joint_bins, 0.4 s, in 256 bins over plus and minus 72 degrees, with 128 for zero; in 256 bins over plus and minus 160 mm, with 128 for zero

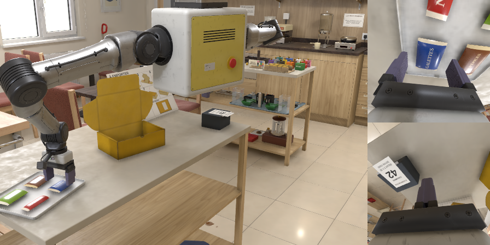R joints 93 81 -122 140 67 -71 -116, 292 -341 201, 0 1 -100, 3 100 1, 0. L joints -1 85 -52 119 52 -50 -19, 242 452 44, 0 0 -100, 91 42 0, 81. Torso joints 754. Base. Camera -955 973 665, 69 -65 -32, -68 -73 0

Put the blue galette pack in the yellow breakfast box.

128 128 128 128 128 128 128 0 128 123 127 123 126 129 126 204 128 128 128 128
